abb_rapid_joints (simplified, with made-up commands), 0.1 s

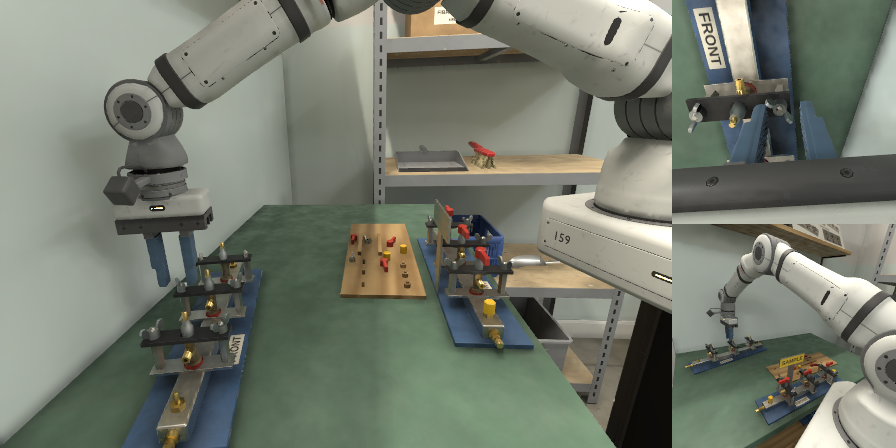R joints 10 61 60 0 59 -92, 754 -125 101, 0 0 -100, 99 -14 0, 27. Torso joints 601. Base. Camera 643 373 320, -23 -92 -31, -97 25 -3
MoveAbsJ [10.1,60.9,60.0,-0.3,59.0,-91.8], v10, fine, tool0;
g_MoveTo 27.3;
Set_torso [600.6];
Set_base [0.0,0.0,0.0];

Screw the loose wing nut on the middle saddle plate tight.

MoveAbsJ [10.1,60.9,59.9,0.0,59.3,-91.9], v30, fine, tool0;
